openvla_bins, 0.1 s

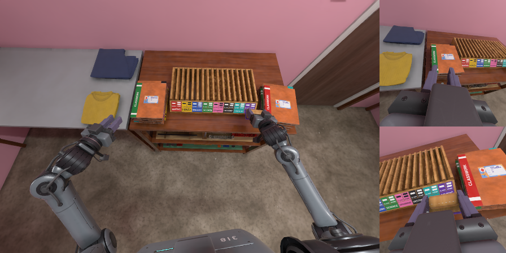R 349 -75 717, 8 -54 83, 100 9 -3, 69. L -317 -29 583, 22 -66 72, 97 22 -9, 28. Base. Camera 789, 0 -36 -93

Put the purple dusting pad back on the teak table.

111 131 136 128 128 128 162 128 128 128 128 128 128 75 128 128 128
